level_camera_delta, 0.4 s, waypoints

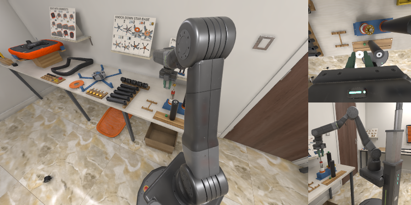R 92 469 615, 0 100 0, 91 0 -42, 25. Base. Camera 744, 0 72 70, 100 0 0

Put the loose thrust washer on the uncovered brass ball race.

R554464543500500500494
